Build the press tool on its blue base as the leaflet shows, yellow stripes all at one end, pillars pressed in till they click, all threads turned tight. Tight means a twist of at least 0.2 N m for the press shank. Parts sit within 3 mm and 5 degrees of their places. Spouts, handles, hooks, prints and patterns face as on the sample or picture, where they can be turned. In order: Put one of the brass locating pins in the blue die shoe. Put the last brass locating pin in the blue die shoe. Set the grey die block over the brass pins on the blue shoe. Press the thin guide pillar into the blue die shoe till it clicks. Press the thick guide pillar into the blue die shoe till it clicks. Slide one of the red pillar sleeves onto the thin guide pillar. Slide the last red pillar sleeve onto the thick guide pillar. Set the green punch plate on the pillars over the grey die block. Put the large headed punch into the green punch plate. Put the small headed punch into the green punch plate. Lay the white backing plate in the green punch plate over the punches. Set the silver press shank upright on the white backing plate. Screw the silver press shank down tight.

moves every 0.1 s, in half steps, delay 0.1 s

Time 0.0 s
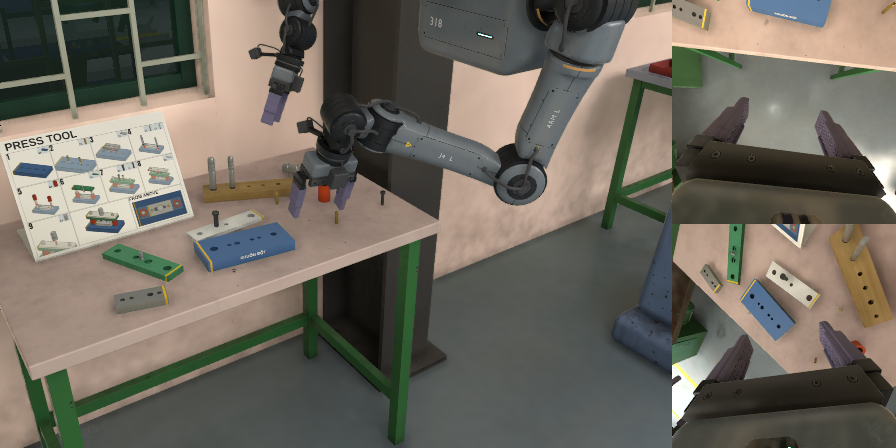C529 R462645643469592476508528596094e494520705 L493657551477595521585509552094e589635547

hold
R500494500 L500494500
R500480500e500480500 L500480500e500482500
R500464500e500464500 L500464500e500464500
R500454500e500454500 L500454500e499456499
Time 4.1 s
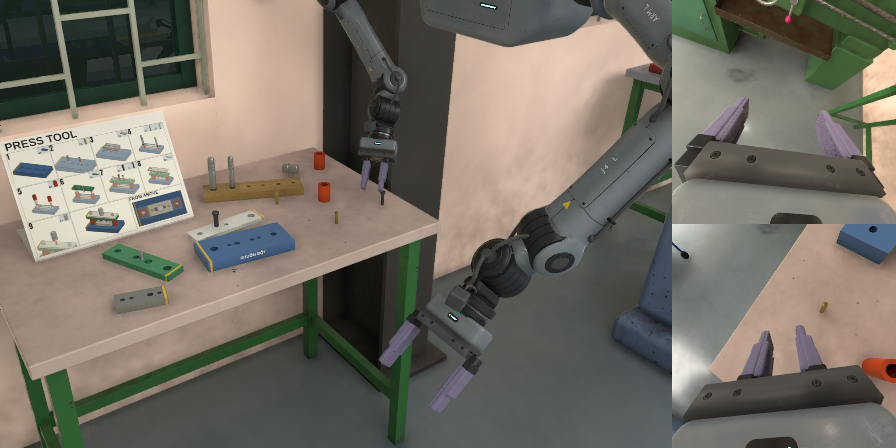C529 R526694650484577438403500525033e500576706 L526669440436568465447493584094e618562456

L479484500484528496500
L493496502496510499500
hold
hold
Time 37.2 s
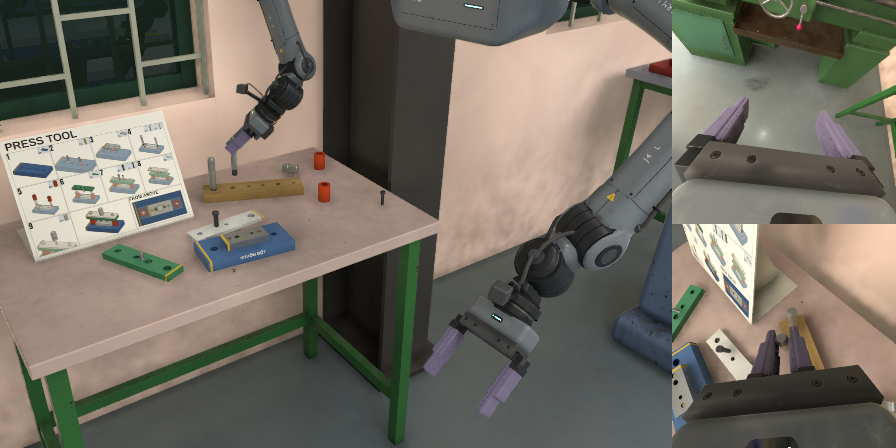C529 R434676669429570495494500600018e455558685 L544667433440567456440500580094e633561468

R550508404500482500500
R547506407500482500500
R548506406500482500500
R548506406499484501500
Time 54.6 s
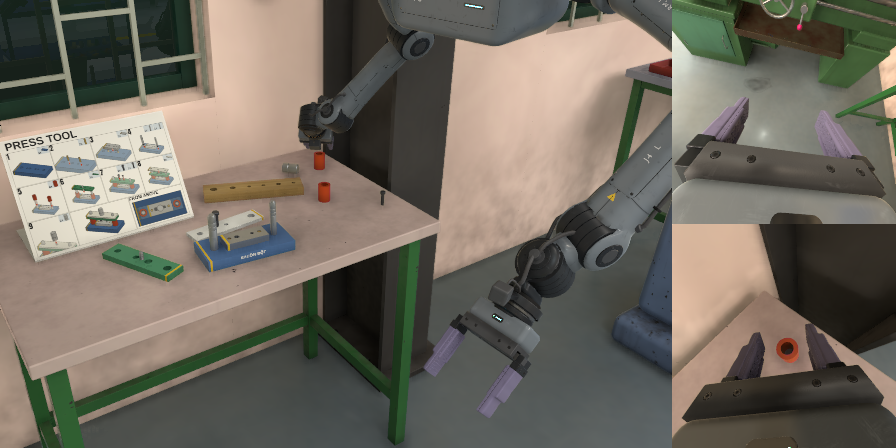C529 R490696733508565576599500489059e548601679 L544667433441567456440500580094e633561468

R498532496500502500500
R498538496
R500536500
R501524501
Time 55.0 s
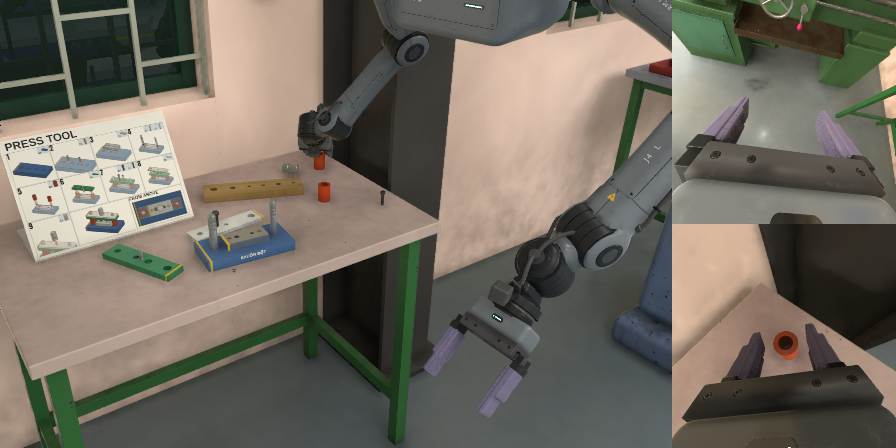C529 R490704732509565576599500488059e544605676 L544667433441567456440500580094e633561468

R500512500
R500506500
hold
hold
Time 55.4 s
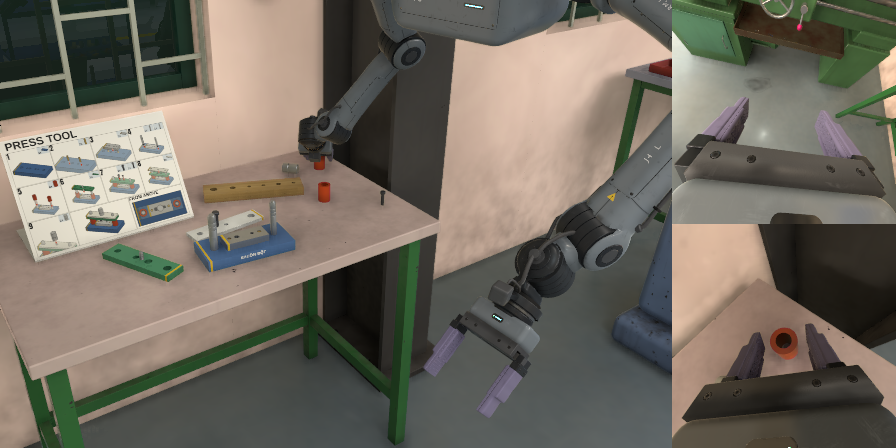C529 R490706732509565576599500489059e543606676 L544667433441567456440500580094e633561468

R499498499500500500463
hold
R500500500
hold
hold
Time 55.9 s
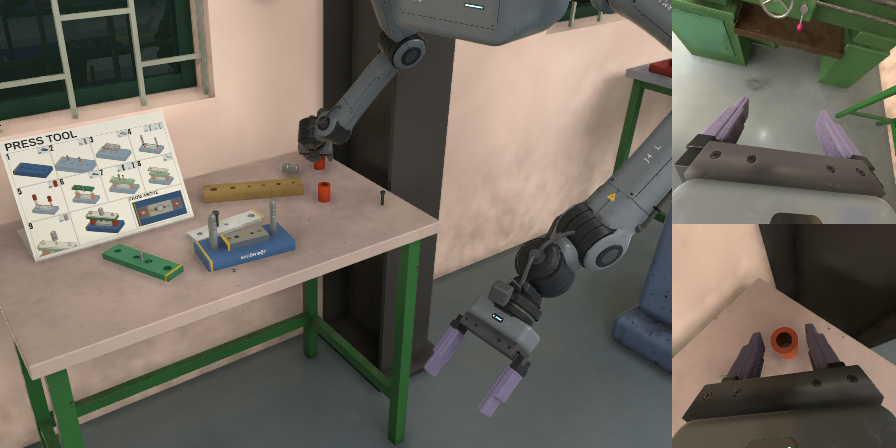C529 R490705732509565576599500489045e543605676 L544667433441567456440500580094e633561468

hold
hold
hold
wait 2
R500476494500498500500
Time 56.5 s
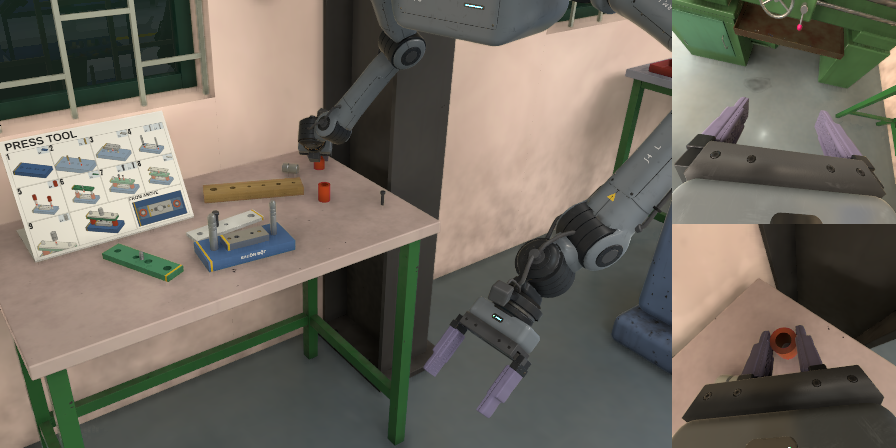C529 R490705732509565576599500489033e543605676 L544667433441567456440500580094e633561468

R497454486500492500500
R488450457500476500500
R478458423500460500500e524458536
R475466403500450500500e510464536
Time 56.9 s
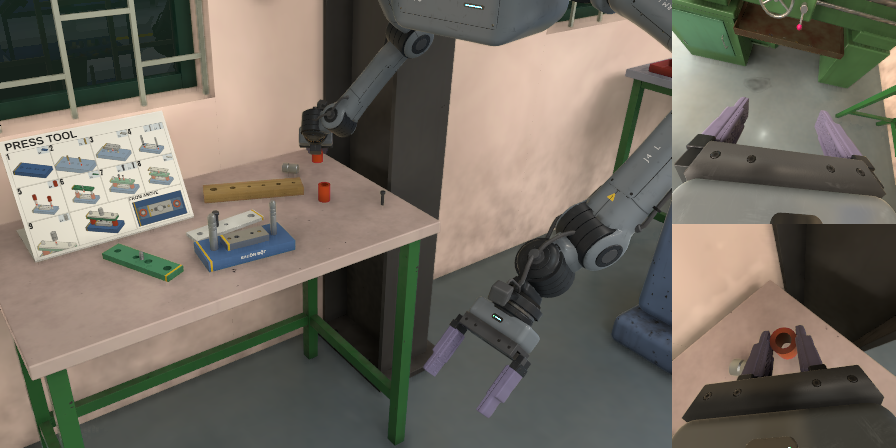C529 R488695723495565576600500506033e549597682 L544667433441567456440500580094e633561468

R473472399500446500500e497470533
R474474398501446501500e490478526
R473474396501446501500e488486519
R473474396500446500500
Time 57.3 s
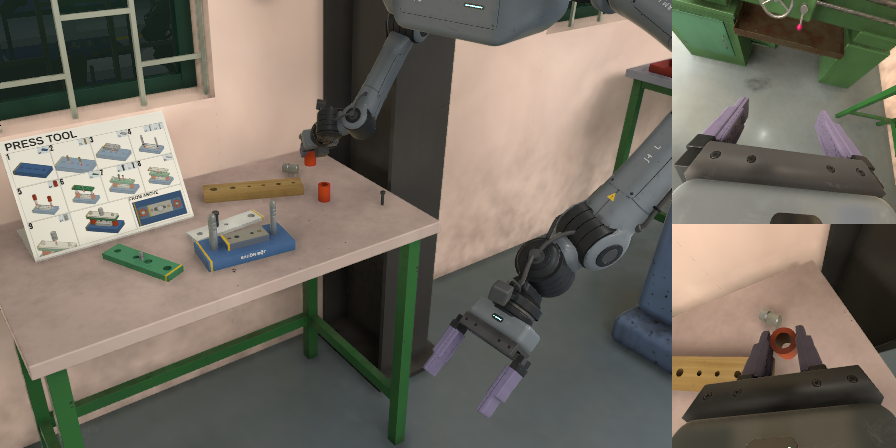C529 R482689700465565568589500545033e548592688 L544667433441567456440500580094e633561468

R473474396500446500500
R473474396500446500500
R474474395500446500500
R474474395501446501500
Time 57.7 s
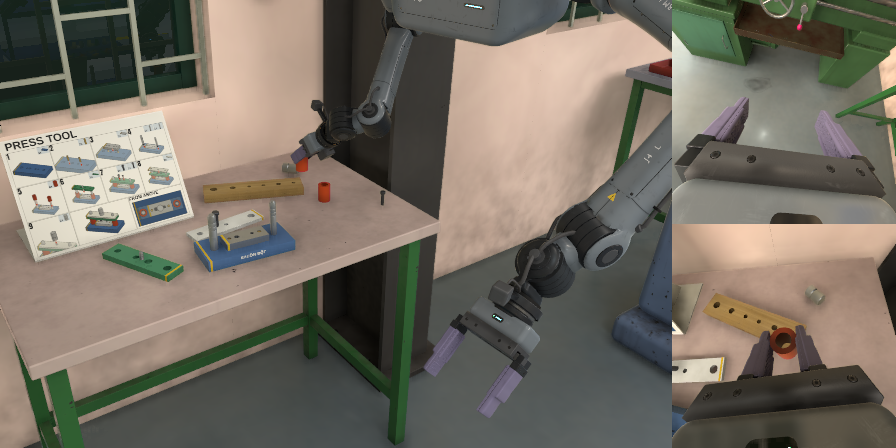C529 R477684679444565551567500574033e546591691 L544667433441567456440500580094e633561468

R473474396501446501500
R474474395500446500500
R474474395497446500500
R474474395497446500500
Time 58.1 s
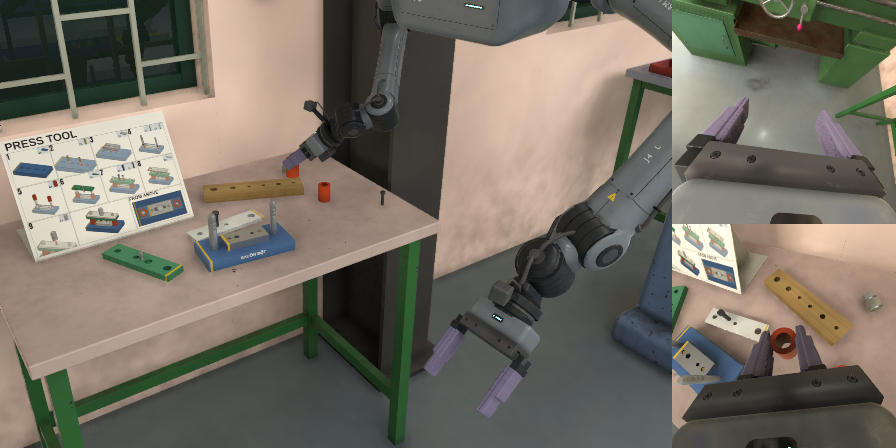C529 R471677653427565521527500596033e539589695 L544667433441567456440500580094e633561468

R476474396500446500500
R477474395500446500500
R476474393499446499500
R476476393499448499500
